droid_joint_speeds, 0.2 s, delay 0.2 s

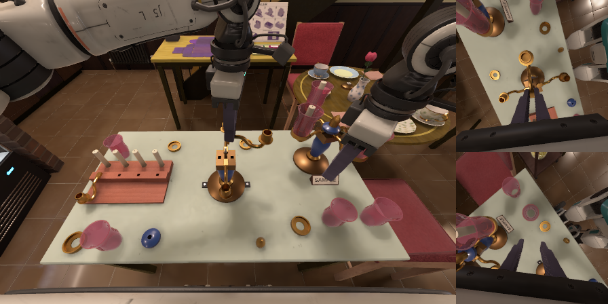R joints 101 62 -88 122 -79 97 -163, 370 -253 227, 0 0 -100, -71 71 0, 45. L joints 103 10 -87 83 -78 97 -26, 451 -5 261, 0 1 -100, -98 17 0, 13. Torso joints 346. Base. Head 0 50. Camera 147 0 551, 64 0 -77, 0 -100 0

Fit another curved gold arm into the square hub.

[0.00, 0.02, 0.00, 0.00, 0.00, 0.00, -0.01, 0.65, -0.10, -0.01, -0.08, 0.03, -0.09, -0.11, 0.21, 1.00, 0.000, 0.000, 0.000, 0.00, 0.00, 0.00]
